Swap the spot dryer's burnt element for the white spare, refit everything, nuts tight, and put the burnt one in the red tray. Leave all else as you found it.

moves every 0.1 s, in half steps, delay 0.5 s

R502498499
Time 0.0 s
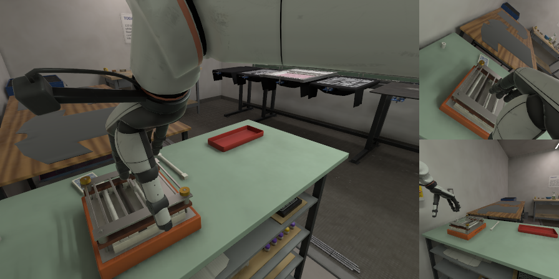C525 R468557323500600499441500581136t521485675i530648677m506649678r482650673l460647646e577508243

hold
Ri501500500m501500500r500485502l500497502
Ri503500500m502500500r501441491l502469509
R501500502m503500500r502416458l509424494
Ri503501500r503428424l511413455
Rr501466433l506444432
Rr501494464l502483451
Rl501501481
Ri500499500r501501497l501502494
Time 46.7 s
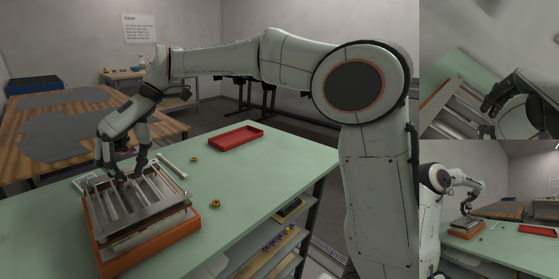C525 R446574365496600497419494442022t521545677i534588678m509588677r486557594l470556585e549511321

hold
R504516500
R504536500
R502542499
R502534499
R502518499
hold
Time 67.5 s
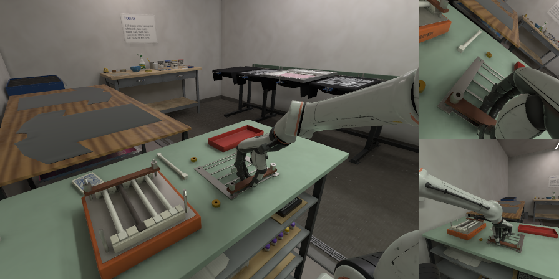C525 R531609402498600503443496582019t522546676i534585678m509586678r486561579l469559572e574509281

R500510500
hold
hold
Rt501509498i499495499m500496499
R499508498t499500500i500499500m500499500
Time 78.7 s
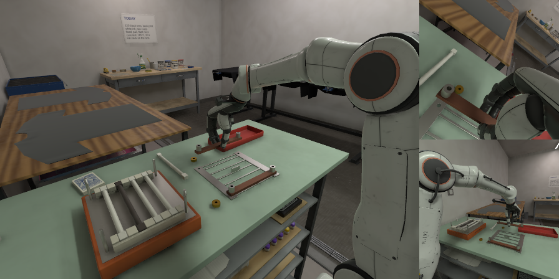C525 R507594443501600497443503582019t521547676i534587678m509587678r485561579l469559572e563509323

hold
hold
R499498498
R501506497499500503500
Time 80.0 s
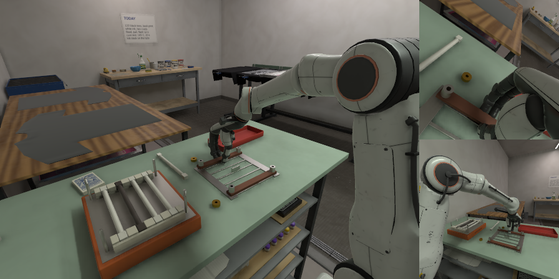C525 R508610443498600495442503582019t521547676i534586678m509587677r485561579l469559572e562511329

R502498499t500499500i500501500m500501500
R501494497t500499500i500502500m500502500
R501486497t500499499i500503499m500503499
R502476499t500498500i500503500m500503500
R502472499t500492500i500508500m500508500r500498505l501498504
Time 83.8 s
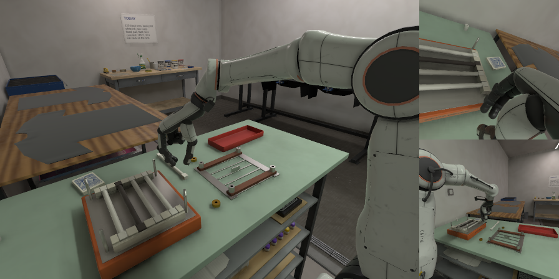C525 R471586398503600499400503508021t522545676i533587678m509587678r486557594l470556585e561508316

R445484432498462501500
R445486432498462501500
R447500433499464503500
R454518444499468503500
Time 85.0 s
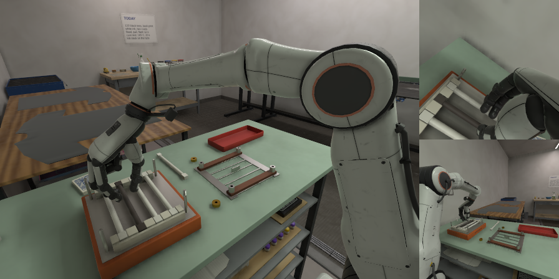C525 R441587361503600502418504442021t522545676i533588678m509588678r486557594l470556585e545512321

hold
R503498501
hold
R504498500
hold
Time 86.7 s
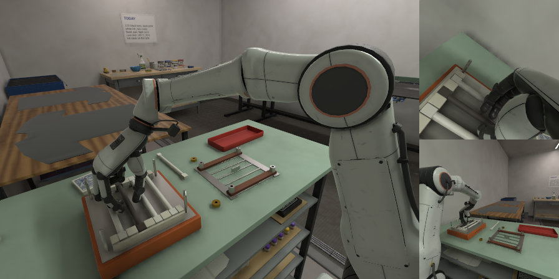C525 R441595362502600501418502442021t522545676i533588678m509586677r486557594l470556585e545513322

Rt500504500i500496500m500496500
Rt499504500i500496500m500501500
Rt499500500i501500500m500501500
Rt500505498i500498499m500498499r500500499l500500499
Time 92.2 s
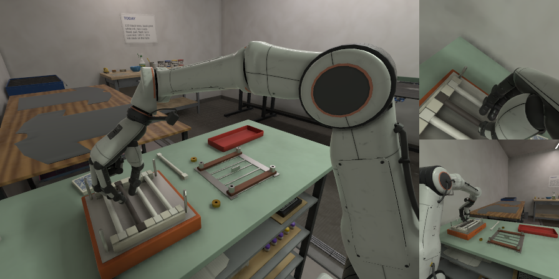C525 R441588362503600501418503442017t521547677i534586678m509586678r486557594l470556585e545512322

R504516498
R502534499
R502538499
R502530499
R503518501501500502500
Rm500502501
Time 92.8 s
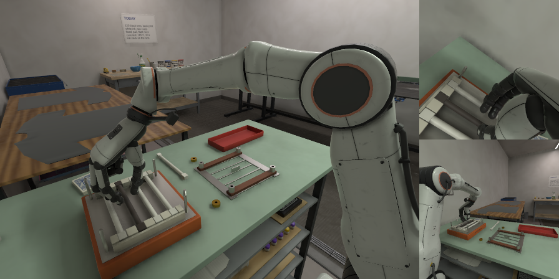C525 R441589362503600501418503442020t521545676i534587678m509587678r486557594l469556585e545512322

hold
Rm499503501
R504508500499500498500t500502500i500498500m500501501
R505508502497500503500t501504499i499497499m499500500r500500499l501500499
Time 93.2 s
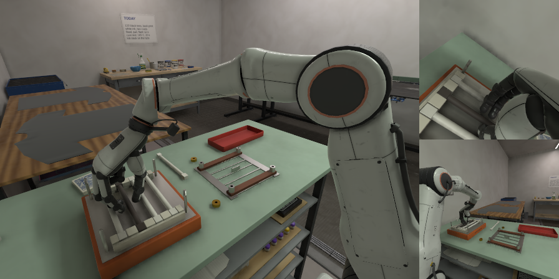C525 R441595362502600501418502442020t521545677i534587678m509585677r486557594l470556585e544513322

R505506502494500507500t501509498i499495498m500498499r500500496l501500496
R505504502495500504500t501513496i499493497m500495498
Rt501511497i499494499r500500496l501501496
R503502501500500500500i499495499m500496499r500500496l501501496
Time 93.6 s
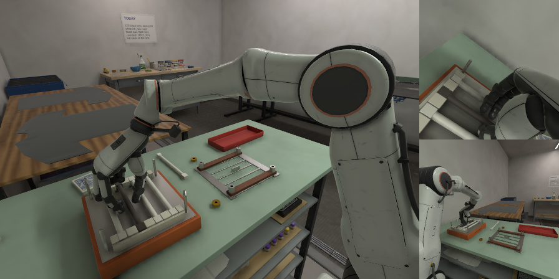C525 R441595362501600501418501442020t521545677i534587678m509585677r486557594l470556585e545513322

R502500499r500500496
Rr500501496l500501497
Rr500501496l500501497
Rt501510497i499495498m500496499r499501496l500501497
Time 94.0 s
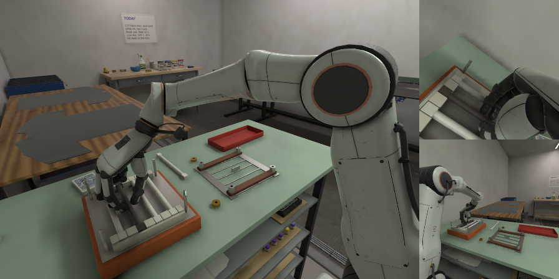C525 R442596362496600497419495442010t522552675i533583677m509583676r486557590l470556581e546512322

Ri499494498r499501496l500501497
R503490501l500501497
R503480501
R502472499r500502498l500501498
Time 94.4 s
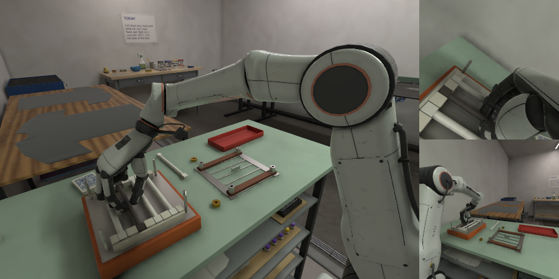C525 R442596362496600497419495442009t522552675i533582677m509583676r486557586l470557577e546512322

R504470498
R502470499
R502474499t501511497m499496498r499502499
R502484499
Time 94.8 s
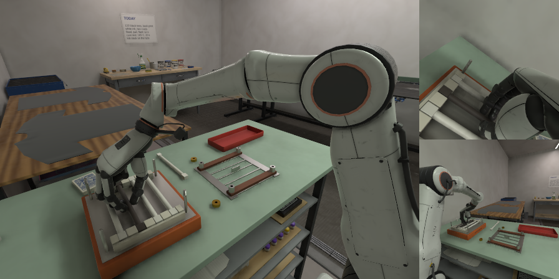C525 R441595362497600497419495442009t522552675i533582677m509582677r486558581l469559573e546512322

hold
hold
hold
R505476502
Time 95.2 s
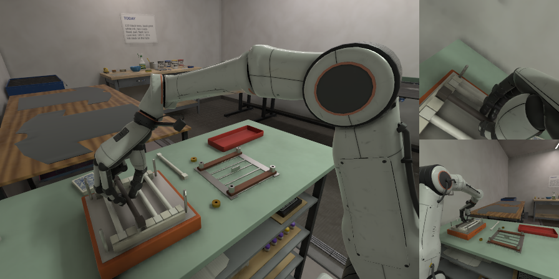C525 R441589362496600497419495442009t522552675i533582677m509582677r486560580l469560572e547512322

R510452509500504500500
R525440533500512500500
R542446556500518500500
R554466575498524501500
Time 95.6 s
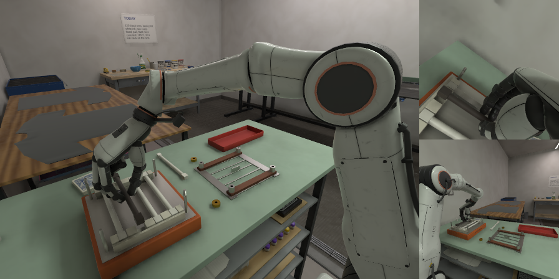C525 R441588362497600497419496442009t522553675i533582677m509582677r485561579l469560572e547512322

R561488585500528500500
R562500589500528500500
R562500589500528500500
R563500586502530499500
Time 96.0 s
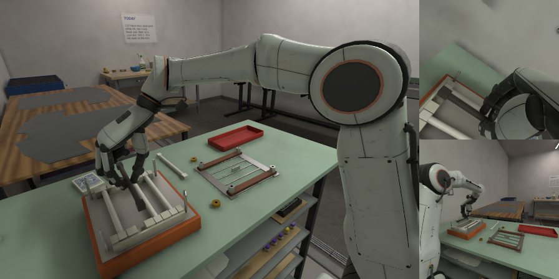C525 R446578369496600497414495449009t522553675i533582677m509582677r485561579l469560572e550511321

R565500590502530499500
R561498587502528499500
R562500589502530499500
R561500587502530499500
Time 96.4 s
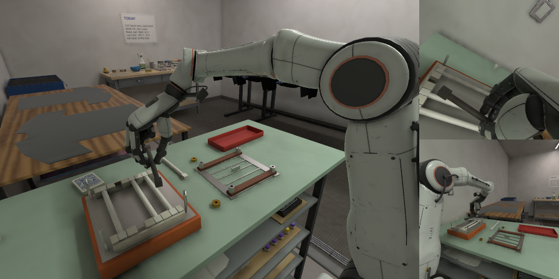C525 R458576388495600497406494468009t522553675i533582677m509582677r485561579l469560572e554511323

R561500587502528499500
R562500589504528498500
R562500589504530498500
R562500589502530499500
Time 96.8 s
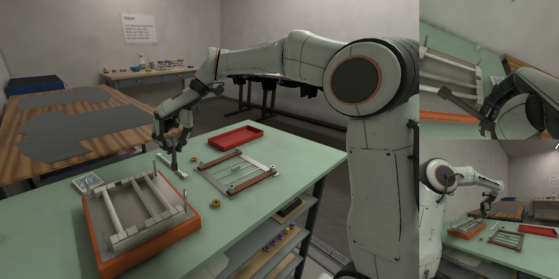C525 R470576405494600498401494487009t522553675i533582677m509582677r485561579l469560572e556511326

R561498587503530501500
R561500587503530501500
R561500585502528499500
R562500589504530498500
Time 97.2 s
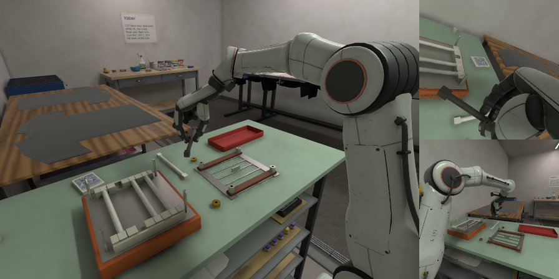C525 R483577425494600499401494509009t522553675i533582677m509582677r485561579l469560572e558512331

R560498589504530498500
R561498587504530500500
R560500588503530501500
R560500588502530499500
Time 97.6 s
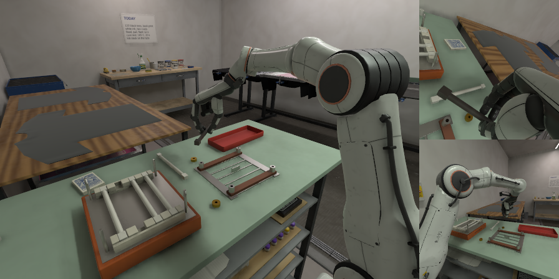C525 R497577447493600500406494533009t522553675i533582677m509582677r485561579l469560572e560516341

R560500589504528498500
R559506586504528498500
R555514581504528500500
R545530570504524500500
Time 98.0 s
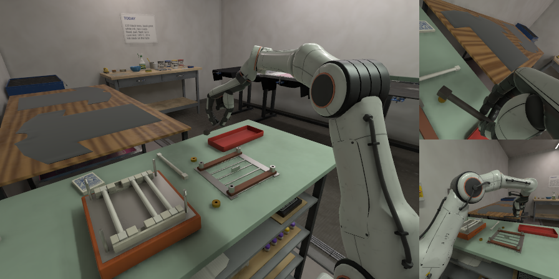C525 R510577466493600502416493553009t522553675i533582677m509582677r485561579l469560572e562521350

R539546559504520498500
R527562543504514498500
R518570527504510498500
R507564512
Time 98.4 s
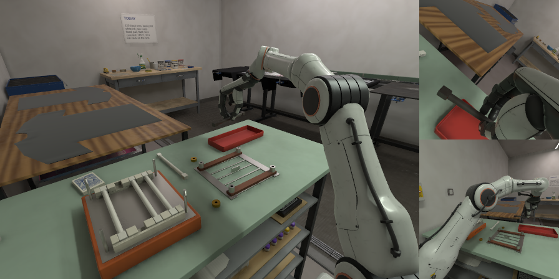C525 R521578483494600503427494568009t522553675i533582677m509582677r485561579l469560572e564528359

R499550503503502501500
R497528499
R499506498502500499500
R498496496
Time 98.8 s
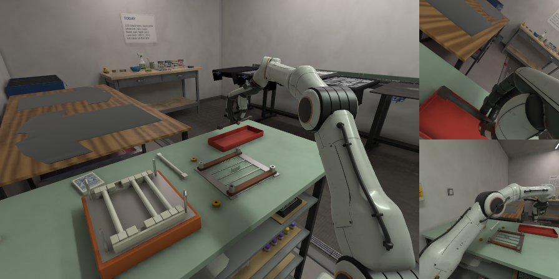C525 R530591496495600504437494578009t522553675i533582677m509582677r485561579l469560572e565536368

hold
R499502498
R501522502496502495500
R503546503492502491500
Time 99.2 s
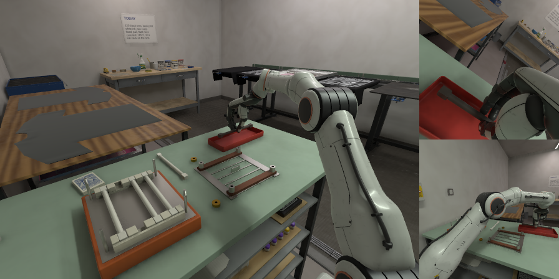C525 R530599497495600505438493578009t522553675i533582677m509582677r485561579l469560572e566536368

R501552502492500492500
R500536500
R501518497
hold
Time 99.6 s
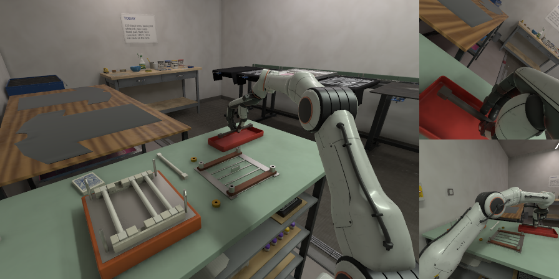C525 R530600497496600504438495579009t522553675i533582677m509582677r485561579l469560572e565536368

hold
Rt501508498i500495499m500496499
R501498497t500503500i500498500m500499500
Rt500499500i500501500m500501500
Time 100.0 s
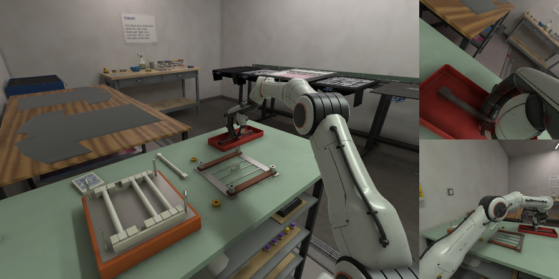C525 R530609497500600500438500579009t521553675i533582677m509582677r485561579l469560572e564540371

Rt500499500
Rt500498499i500502499m500502499
Rt500498500
R499496498t500498500
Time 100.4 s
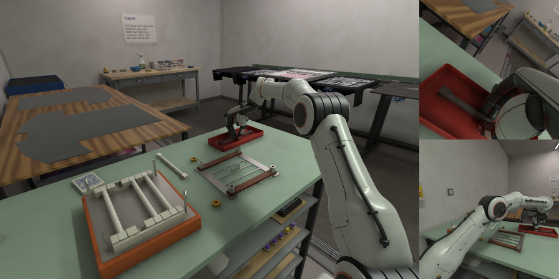C525 R530609497500600501438499579009t521553676i533583678m509583677r485561579l469560572e564539371

R499482498t500498500
R499466498t500497501r500499502l500499502
R501452497t500497501i500501501m500501501r501498506l500498505
R498448496500502500500t500497501i500502501m500502501r501498505l501495506
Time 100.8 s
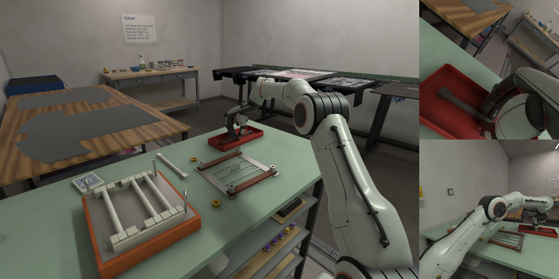C525 R530609497500600501438499579012t521551675i533585677m509585677r485561579l469560572e564539371

R486446487500510500500t500498501r501498509l500499506
R469448474500516500500r500500506l500500502
R455462461500526500500t500499500r499500505l501500502
R444482452500532500500r499500503l501500502
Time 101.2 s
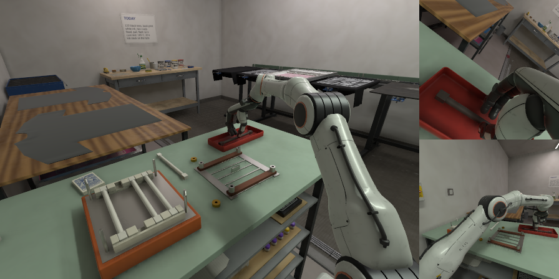C525 R530603497500600501438499579016t521548676i533585677m509586677r486560582l468559574e564539371

R438492448502536499500
R441496449502536499500r500499502l500500502
R438498448502536499500i500501500r500499502l500500502
R438498448499534498500l501500502
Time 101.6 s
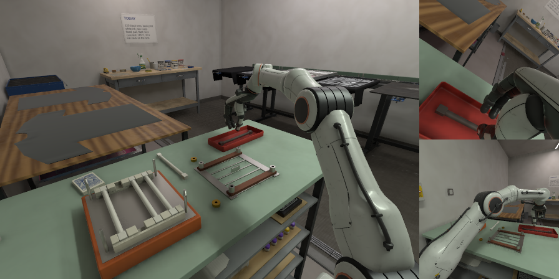C525 R526594494499600501446499584020t521546677i533587678m509587677r486558590l468557579e563535367

R438496448499534498500l501500502
R441498449501536497500
R441498449501536497500l500499501
R439498450499534498500
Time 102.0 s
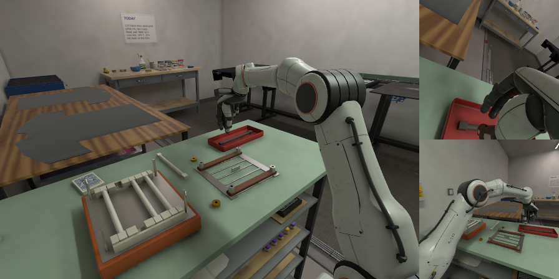C525 R512593482499600502474498596020t521546676i533587678m509587677r486557593l469556582e556523351

R441498449499534498500
R441500449499536498500l501500501
R441500449499536498500
R439500450499536498500
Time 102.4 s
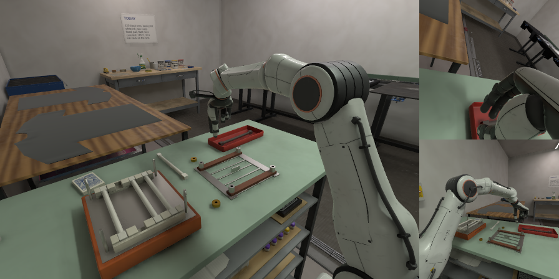C525 R499593471499600503501497600021t521546676i533588678m509587677r486557594l470556584e550519343

R440500452499534498500
R441502449497534499500
R440500447497536499500
R441500449497536499500
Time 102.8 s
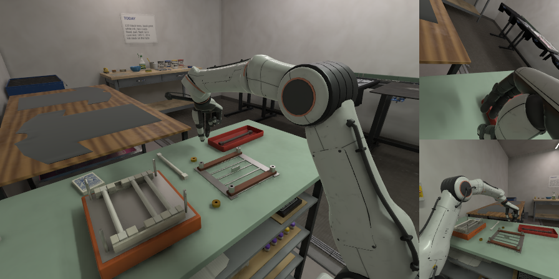C525 R488592461500600503524497597021t521546676i533588678m509587677r486557594l470556584e545520341

R439502450497536497500
R442504451497536497500
R444520452497534499500
R451538458497528499500
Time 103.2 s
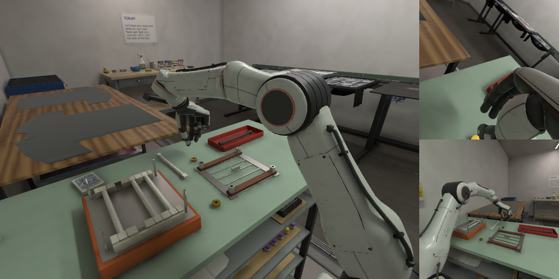C525 R474592450501600504552496585021t521546676i533588678m509587677r486557594l470556585e532525341

R471548473497518499500
R488546488
R500528496
hold
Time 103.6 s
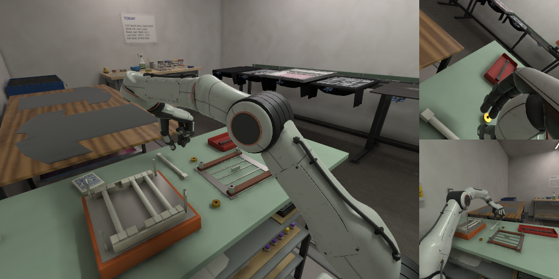C525 R461593439502600504573495568021t521546676i533588678m509587677r486557594l470556585e519536344

R502498499498500501500
hold
hold
R504516498
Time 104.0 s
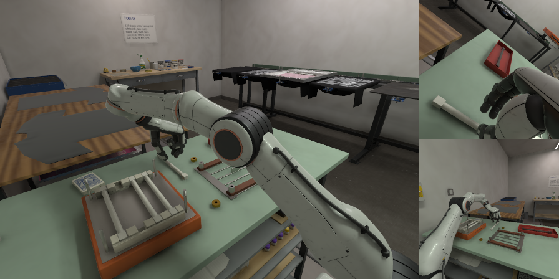C525 R457602435503600504578495562021t521546676i533588678m509587677r486557594l470556585e514541345

R503534497
R501540497500502500500
R502534499
R502518499
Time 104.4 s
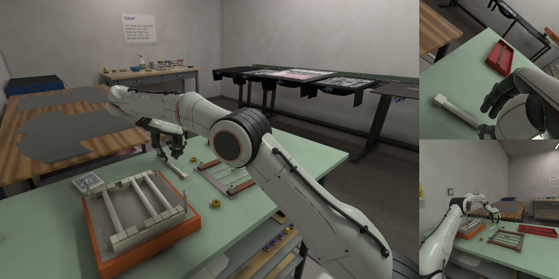C525 R457602435503600503578496562021t521546676i533588678m509587677r486557594l470556585e514542346

hold
hold
Rt501503500i500496500m500496500
hold
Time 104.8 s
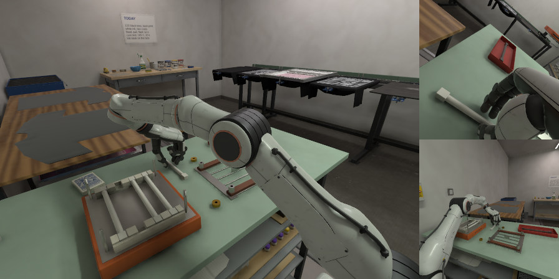C525 R457610435504600503579495561020t521546676i533588678m509587677r486557594l470556585e514542346

Ri500495500m500496500
Rt501503500i500495500m500496500
Rt501504500i500495500m500496500
Ri500495500m500496500
Rt501505500i500495500m500495500
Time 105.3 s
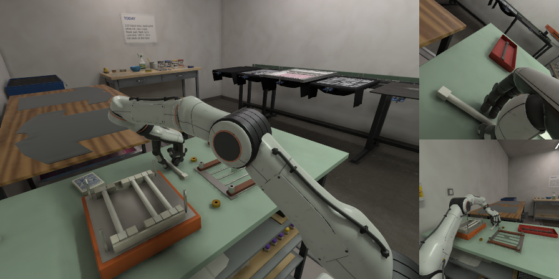C525 R456610435503600503579496562018t521547676i533586678m509586678r486557594l470556585e514542346

Rt501501500i500499500m501500500
Rt501507498i499498499m500498499r500500499l500500499
Rt502513496i499496498m500497498r500500496l500500496
Rt502517495i499494497m499494497l501500496
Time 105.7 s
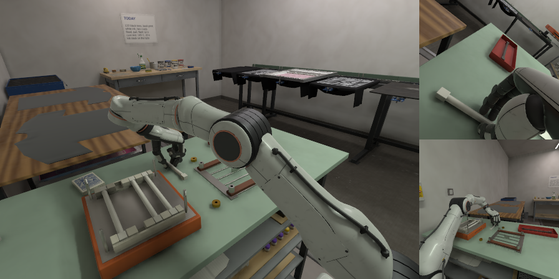C525 R456610435503600503579496562011t521548677i534580678m509581678r486557594l470556585e514542346

Rr500500496l501501496
R504498500i499493497m499494497r500500496l501501496
R504484500r500501496
R504470500r500501496l500501497
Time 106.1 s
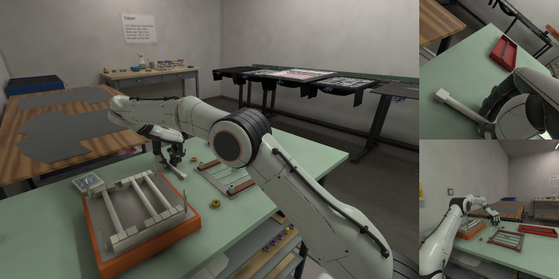C525 R456610435503600503579496562009t521549677i533579678m509579678r486557593l470556583e514542346

R504460498i498493498r500501496l500501497
R504468498
Rr500501496l500501497
hold
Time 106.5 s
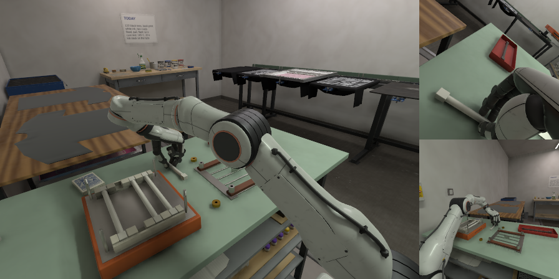C525 R456610435503600502579496561007t521550676i534579678m509579677r486557588l470557579e514542346

hold
Ri499492497r499502498l500501498
R502504499i500497499
R502518499503500501500m500498500
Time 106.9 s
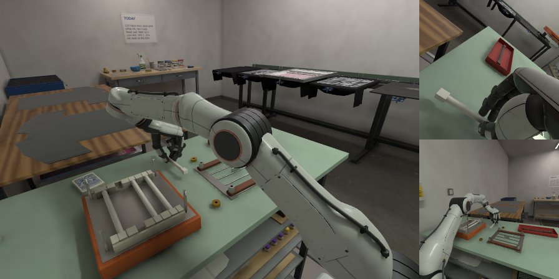C525 R457603435503600503579496561007t521551676i533579678m508579677r486558583l469558575e514542346

R503528497t499496503i501500502m501500503r500497514l501496512
R503526497503500501500
R502516499t500498502i500499501m501499502
Rm500504502
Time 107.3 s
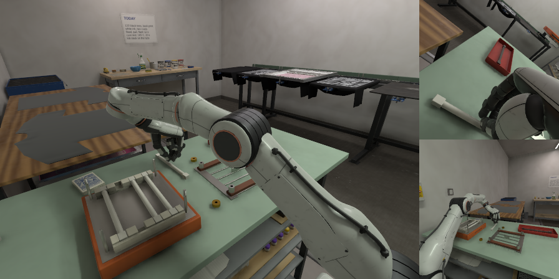C525 R457603435503600503579496561000t522560674i533574676m508574675r486559580l469559573e514542346

R498516496t501506498i499496498m500501501r500501499l501500500
R498516496t501511496i499494498m500499500r500500496l501501496
Rt501514495i498493497m500497500
R502498499500500500500r500500496l501501496
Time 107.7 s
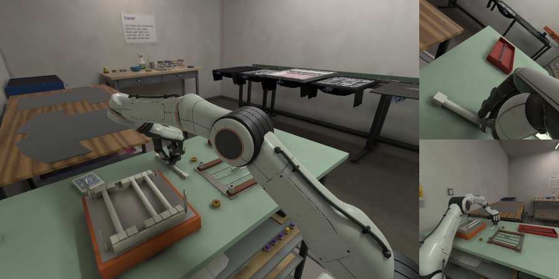C525 R457607435503600505579495561000t521556676i534574678m509572675r486557593l469555583e514541345

Rr500500496l501501497
Rr500501496l501501497
Rm500497499r500501496l500501497
Rr500501496l500501497
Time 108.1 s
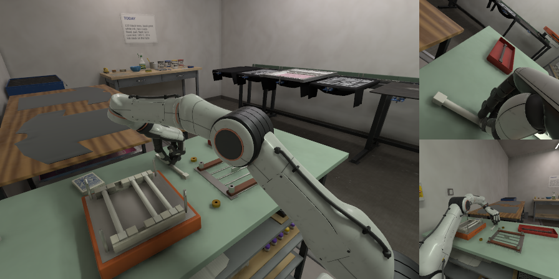C525 R457607435503600505579494561000t522559676i534572678m509572675r486557591l470556582e514541345

Ri499494498
Rt501506498i500499499m500502500r500500501l501499500
Rt500495500i501508500m500510501r500499503l501498505
Rt499487501i501515501m500515503r500499509l500499505
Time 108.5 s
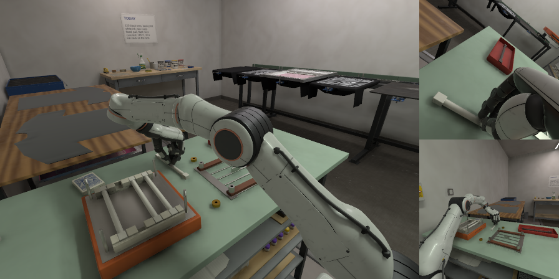C525 R457607435504600505579494562000t521559675i533572677m509572676r486558586l470558577e514541345

Rt500486502l500499504
Rt500490501i500508500m500507501r500501505l500500502
Ri499502500r500501502l500500502
Rl500500503
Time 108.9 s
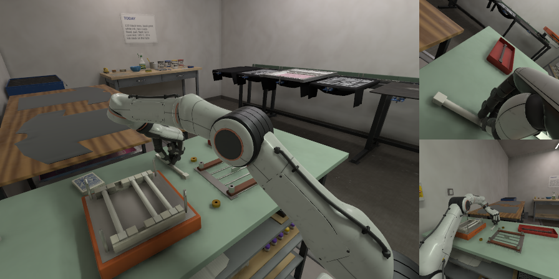C525 R457607435503600505579494562000t522560675i534573677m509573675r486557585l470557576e514541345

hold
hold
Rl501499501
hold
